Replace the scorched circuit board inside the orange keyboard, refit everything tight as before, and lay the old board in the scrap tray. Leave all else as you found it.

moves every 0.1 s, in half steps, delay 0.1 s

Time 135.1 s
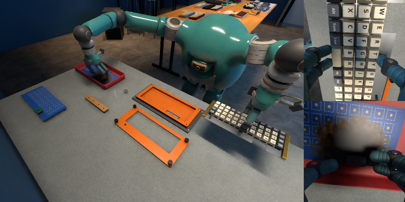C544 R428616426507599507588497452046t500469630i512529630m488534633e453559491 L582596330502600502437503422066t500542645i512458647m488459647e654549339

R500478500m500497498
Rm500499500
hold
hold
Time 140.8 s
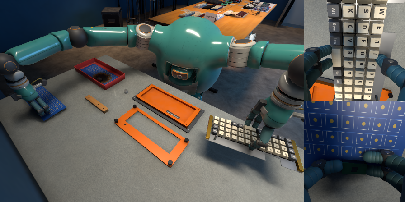C544 R379623362502600498586497449029t500475629i512518630m488523630e413566428 L581596317501600502461503408066t500542645i512458647m488459647e647549345

Ri500496501
Rt500499501i500496501
Ri500495501
Ri500495500
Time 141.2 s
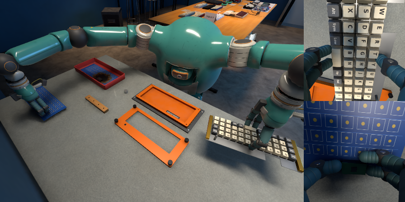C544 R379623362502600498586497449028t500474629i512513631m488523630e413566428 L581596317501600502461503408066t500542645i512458647m488459647e647549345

Ri500495500
Ri500495500
Ri500495500
Rt500506499i500498499m500498499
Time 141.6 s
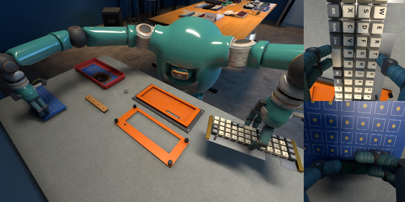C544 R379623362502600498586497449025t500474629i512507630m488524630e413566428 L581596317501600502461503408066t500542645i512458647m488459647e647549345

Rt500513496i500494496m500491497
Rt500520491i500489492m500485494
Rt500519491i500488492m500483493
Ri500491495m500481493
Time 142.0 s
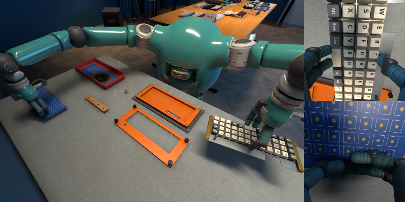C544 R379623362502600498586497449015t500480628i512499625m488524630e413566428 L581596317501600502461503408066t500542645i512458647m488459647e647549345

R499504502t500517491i500495499m500479492
R499504502m500478491
R499504502500498500500t500517490i500498500
R497504501
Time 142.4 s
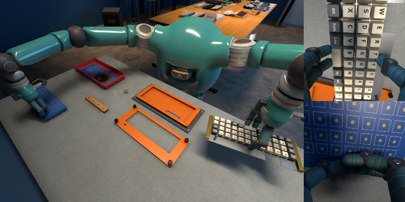C544 R378623362502600498586497449011t500482629i512493623m488525631e413566429 L581596317501600502461503408066t500542645i512458647m488459647e647549345

R497502501502498501500
hold
R498504504500498500500
hold
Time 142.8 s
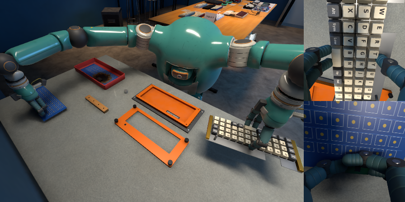C544 R378623362502600499587498450011t500482629i512493623m488526631e413566429 L581596317501600502461503408066t500542645i512458647m488459647e647549345

hold
hold
R498486499
R498466499m500476490
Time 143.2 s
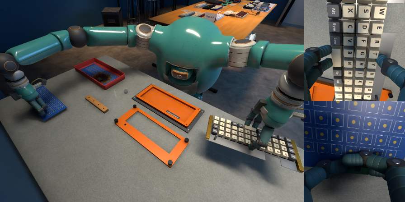C544 R378623362502600498587497451011t500482629i512493623m488526631e413566429 L581596317501600502461503408066t500542645i512458647m488459647e647549345

R500446500
R501438503
R500448500
R500466500
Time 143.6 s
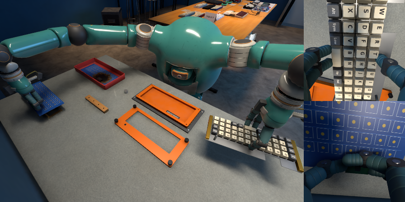C544 R378611362502600498587497451010t500482629i512493623m488526631e414562428 L581596317501600502461503408066t500542645i512458647m488459647e647549345

R500484500
Lt500472494i500524495m500524495
hold
hold
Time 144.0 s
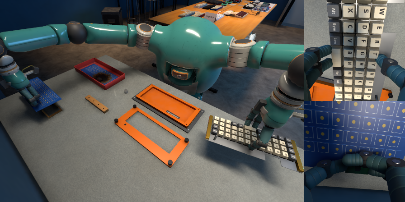C544 R378608362502600498587497451010t500482629i512493623m488526631e414561427 L581596317501600502461503408066t500542645i512459646m488459646e647549345

R522500498
R548500494500498500500
R576500492500494500500
R595502491500494500500e494490529
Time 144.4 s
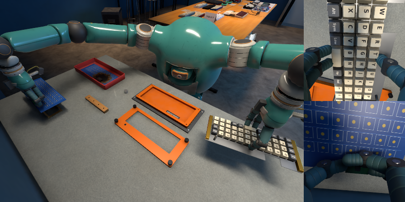C544 R385609361502600498588498452010t500482629i512493623m488526631e414561430 L581596317501600502461503408066t500542645i512459646m488459646e647549345

R604502491499494502500e496486521
R608500488500494500500
R606500487500494500500
R608502488498494499500
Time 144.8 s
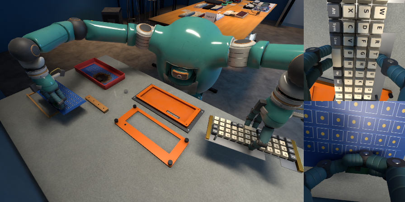C544 R411609358501600498590499456010t500482629i512493623m488526631e413559434 L581596317501600502461503408066t500542645i512459646m488459646e647549345

R608502488498494499500
R608500488500494500500
R608500488500494500500e509498469
R607500490498494499500e512496463
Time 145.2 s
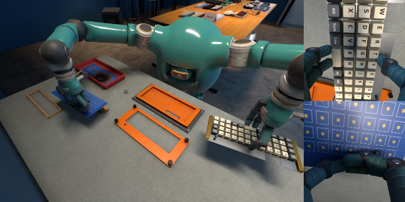C544 R435609356500600497592499461010t500482629i512493623m488526631e414559429 L581596317501600502461503408066t500542645i512459646m488459646e647549345

R606500487498494499500e517496455
R606502487500494500500
R605502489500494500500
R605500489500492500500
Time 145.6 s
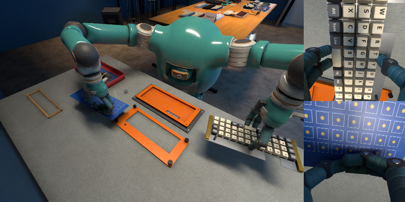C544 R458610353500600497594499465010t500482629i512493623m488526631e418559418 L581596317501600502461503408066t500542645i512459646m488459646e647549345

R608500488498492499500
R606500487498494499500e543498434
R606500487500494500500e548494433
R605500489500494500500e556496432
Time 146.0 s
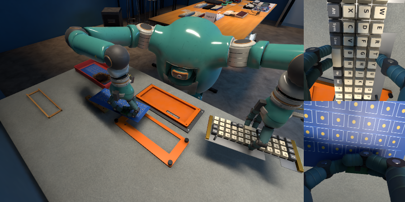C544 R482610350499600496595499470010t500482629i512493623m488526631e427559403 L581596317501600502461503408066t500542645i512459646m488459646e647549345

R605500489497494501500e562498433
R605502489497494501500e567498436
R595502491500496500500e562498446
R581500492500496500500e559494456
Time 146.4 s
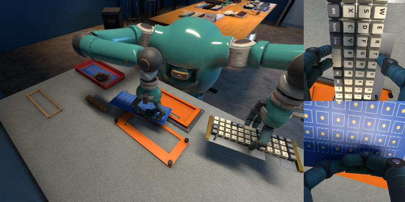C544 R502610348499600495596500473010t500482629i512493623m488526631e438559392 L581596317501600502461503408066t500542645i512459646m488459646e647549345

R555500494500496500500e542500470
R533498497e524502483
R514500498e510498494
Re500500500
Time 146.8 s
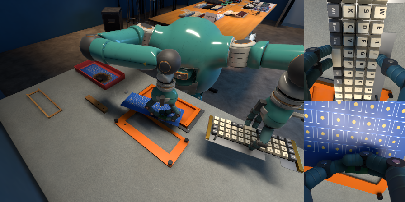C544 R513610346499600496597500475010t500482629i512493623m488526631e448558384 L581596317501600502461503408066t500542645i512459646m488459646e647549345

hold
hold
B499501499
B494504494
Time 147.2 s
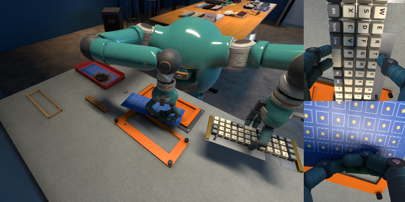C544 R513610347499600496597500475010t500482629i512493623m488526631e448559384 L581596317501600502461503408066t500542645i512459646m488459646e647549345

B485511483
Rt500516490m500476488 B475520471
B466527462
B461531456
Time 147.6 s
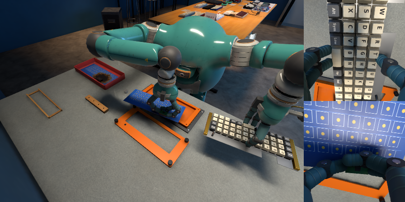C544 R516610356499600496595500468010t500482629i512493623m488525631e454559399 L581596321501600502454503411066t500542645i512459646m488459646e650549343

B459533453
B461531454
B465528459
B471523467
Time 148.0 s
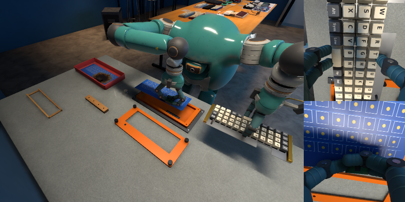C544 R524610372498600496589500455010t500482629i512493623m488525631e468559423 L583596328502600502442503419066t500542645i512459646m488459646e654549341

B480515477
B491507488
hold
hold
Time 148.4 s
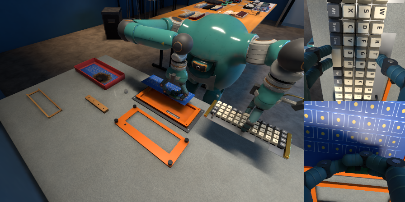C544 R526610377498600496587500451010t500482629i512493623m488525631e473559430 L584596330502600502438503421066t500542645i512459646m488459646e655549340

hold
hold
hold
hold
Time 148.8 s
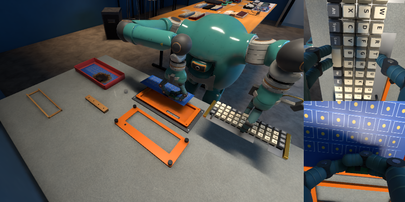C544 R526610377498600496587500451010t500482629i512493623m488525631e472559430 L583596330502600502438503421066t500542645i512459646m488459646e655549340

R501502485498500499500
R503504468496500498500
R504508448495500497500
R504512437493498496500
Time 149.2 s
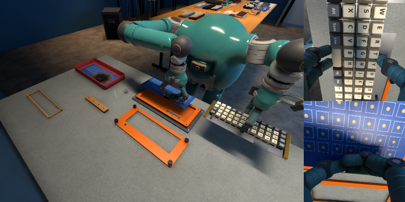C544 R526611370499600493587498451010t500482629i512493623m488525631e475560427 L583596330502600502438503421066t500542645i512459646m488459646e655549340

R503520450492498498500
R501526471
R499522488
R501514498
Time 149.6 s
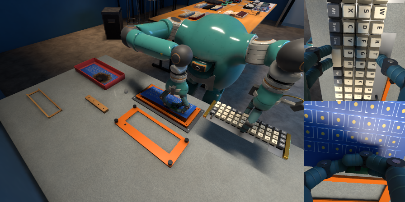C544 R527616362500600490588495452010t500482629i512493623m488525631e477563424 L583596330502600502438503421066t500542645i512459646m488459646e655549340

R501508503
R499506506
R498506508501500498500
R498506508
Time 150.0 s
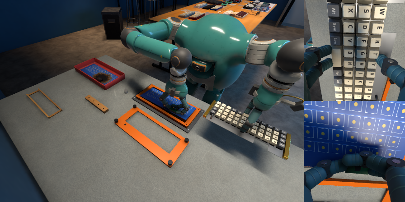C544 R527618363501600490588495452010t500482629i512493623m488525631e476565425 L583596330502600502438503421066t500542645i512459646m488459646e655549340

R500506504505500498500
R499510502510502498500
R498514499510502498500
R499514497510500498500
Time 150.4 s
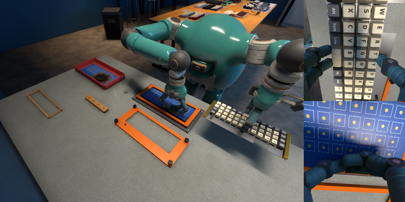C544 R527620363502600495587496451010t500482629i512493623m488526631e477566424 L583596330502600502438503421066t500542645i512459646m488459646e655549340

R499512497510500498500
R501512498508500497500
R500510500505500498500
R498508499504500500500
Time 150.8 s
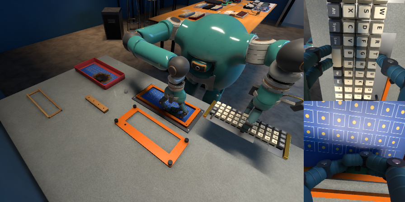C544 R527623363504600502587498451010t500482629i512493623m488526631e479568422 L583596330502600502438503421066t500542645i512459646m488459646e655549340

hold
R500502500
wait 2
Rt500508496i500499500m500487495
R500500500t500499500i500499500m500499500
R500498500t500498500i500502500m500501500
R500496500t500497499i500503500m500502500
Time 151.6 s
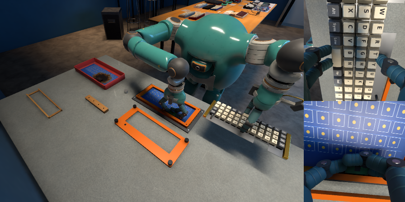C544 R526623363504600502587498451012t500481630i512493624m488526631e480568422 L583596330502600502438503421066t500542645i512459646m488459646e655549340

R500496500t500497499i500505500m500503500
R500494500t500494500i500514503m500507502
R500492500t500491501i500524505m500512508
R500490500t500494501i500523505m500507505
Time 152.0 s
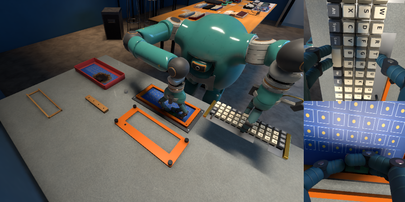C544 R526622363503600503587498451023t500476629i512501625m488531632e480567422 L583596330502600502438503421066t500542645i512459646m488459646e655549340

R500484500i500521504m500501499
R500480500m500496495
R500482500i500508502m500494495e503482499
R502486501t500501500m500494497
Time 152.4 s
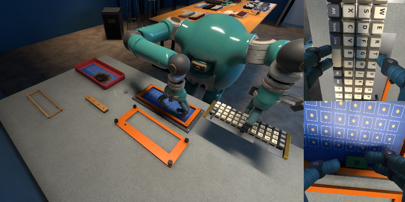C544 R526619363503600503587498451041t500471630i512523630m488534634e480566422 L583596330502600502438503421066t500542645i512459646m488459646e655549340

Rm500494498
R499498502
hold
hold
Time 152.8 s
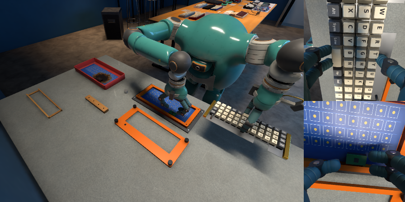C544 R526617363503600503587498451038t500472630i512527631m488528631e480564422 L583596330502600502438503421066t500542645i512459646m488459646e655549340

R500478500
R497456501
R486442511
R469442525 L496498503
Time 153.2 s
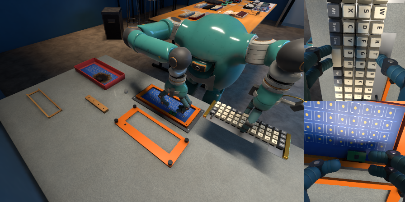C544 R526611363503600503587498451038t500472630i512527631m488527631e479560423 L583596330502600502438503421066t500542645i512459646m488459646e655549340

R446462544500502500500 L481500515
R427484559 L464502531
R418496568500502500500e435494579 L442506547497500501500
R416496567498502499500 L424510560
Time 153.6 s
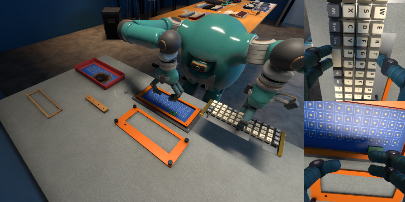C544 R513604374503600502587498450038t500472630i512527631m488527631e467558436 L578597335501600502438502421066t500542645i512459646m488459646e648549337

R417494565497502501500 L417510565497500501500
R419496566 L414512566e408492482
R419496566500502500500 L417512565497500501500
R418496568 L416510567
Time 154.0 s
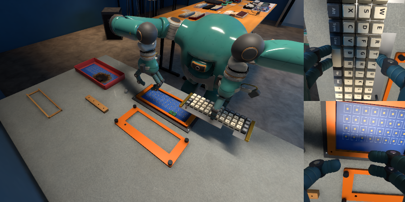C544 R495603388503600500586497449038t500472630i512527631m488527631e457558456 L559600349501600500438501421066t500542645i512459646m488459646e628548333

R418496568499502502500 L416510567499502502500
R419496564 L417512565497502501500
R431496555e488494575 L417512565497500501500
R446496544500502500500e494492560 L416512567
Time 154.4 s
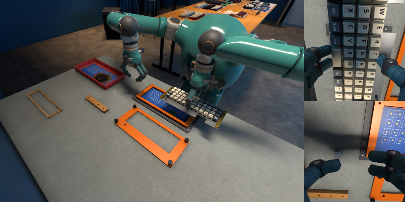C544 R477602403502600499585497448038t500472630i512527631m488527631e452558475 L540603364501600498438499422066t500542645i512459646m488459646e604549335

R466496527e498492539 L419514564499500502500
R482498513 L425518558498500504500
R493500505 L452534536
L480546517
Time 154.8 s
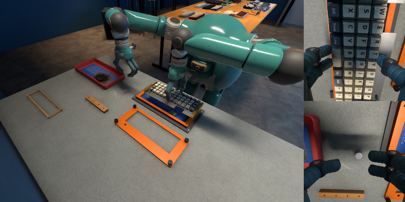C544 R470602408503600499585497447038t500472630i512527631m488527631e452557481 L523608377500600497438498422066t500542645i512459646m488459646e586551341

L495538504
L500520500
L500510500
L500508500
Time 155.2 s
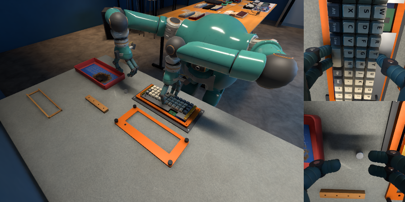C544 R470602408502600499585497447038t500472630i512527631m488527631e452557481 L522615378499600497438497422066t500542645i512459646m488459646e585554341

L501504503
L502500505
L500500504503502499500
L499502502505502498500
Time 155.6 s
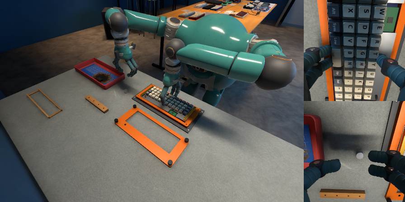C544 R470602408502600499585497447038t500472630i512527631m488527631e452557481 L522617379499600497438498422066t500542645i512459646m488459646e585555341

L499504497507500499500
L500504496507498499500
L499504497
L500502500
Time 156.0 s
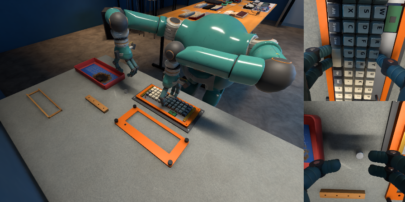C544 R470602408502600499585497447038t500472630i512527631m488527631e452557481 L522618379501600502438502422066t500542645i512459646m488459646e585557340

L500502500500500500500
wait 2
Rt500498502i500502502m500502502
Rt500489509i500512510m500511510
Rt500474516i500529516m500528516
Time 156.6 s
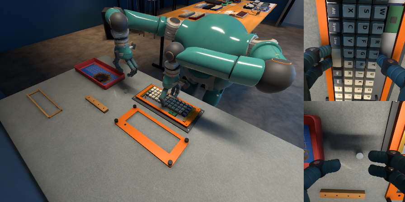C544 R470602408502600499585497447040t500471631i512528632m488528632e452557481 L522618379501600502437502422066t500542645i512459646m488459646e585557340

Rt500460514i500536514m500535514
Ri500531507m500531507
Rt500478500
Rt500490498i500511499m500511499
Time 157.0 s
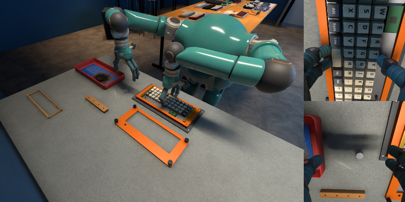C544 R470602408502600499585497447117t500432647i512566648m488566647e452557481 L522618379501600502437502422066t500542645i512459646m488459646e585557340

Rm500506499
hold
hold
L500498500
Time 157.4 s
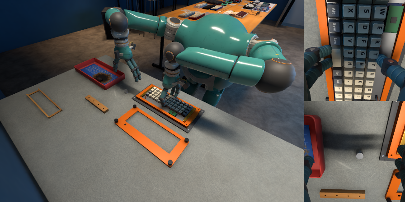C544 R470602408502600499585497447126t500425645i512574647m488574646e452557481 L522618379501600502437502422066t500542645i512459646m488459646e585557340

hold
hold
hold
L500498500
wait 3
R500500496500512500500t500503500i500497500m500497500 Lt500475496i500520496m500520496
R499500488500526500500t500512500i500489500m500488500 L498502499t500490499i500509499m500509499
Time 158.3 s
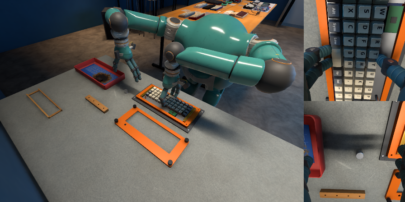C544 R470602408502600499583497444126t500426645i512573647m488573646e452557481 L522618379501600502437502422066t500542645i512459646m488459646e585557340

R499500479500542500500t500513500i500488500m500488500 Lt500501500i500499500m500499500
R500500478500552500500t500511500i500489500m500488500 Lt500502500i500498500m500498500
R499502475502556501500t500508500i500489500m500489500 Lt500503500i500497500m500497500
R499502475503558499500i500489500m500488500 L500500500t500504500i500497500m500497500
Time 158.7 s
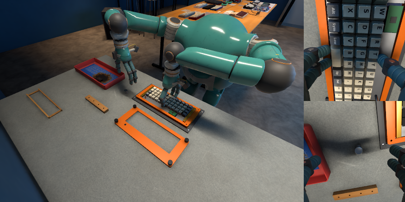C544 R470602403502600499558498418102t500440646i512559647m488558647e452557476 L522618379501600502437502422072t500545646i512456646m488456646e585557340

R500500473501560498500t500505500i500489500m500488500e504494479 Lt500507500i500493500m500493500
R499500475500560500500t500505500i500489500m500488500 L500496500i500494500m500494500
R502500474500558500500t500507500i500489500m500488500 L500482500m500496500
R501500476500556500500t500508500i500489500m500488500 L500468500t500501500i500499500
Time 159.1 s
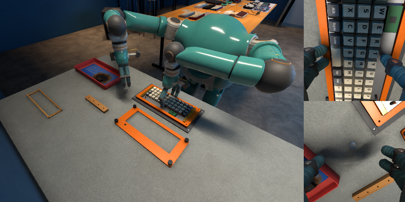C544 R470602397503600499516499401082t500446646i512546647m488544647e453556470 L522617379501600502438502422084t500551646i512450646m488450646e585556340

R499500479500548500500t500509500i500489500m500488500 L500458500
R499500484500538500500t500509500i500488500m500488500 L502458501
R501500489500522500500t500509500i500488500m500488500 L500472500
Rt500509500i500488500m500488500
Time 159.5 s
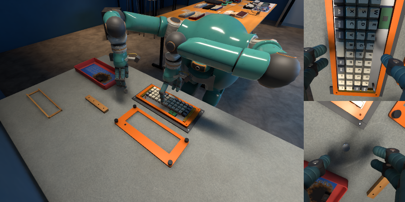C544 R470602394502600499487499401058t500457646i512533647m488530647e454556467 L522609379501600502438502422084t500551646i512450646m488450646e586552341

Rt500511500i500487500m500488500
Rt500512500i500489500m500495500
Rt500512500i500494500m500495500
Rt500512500i500496500m500497500
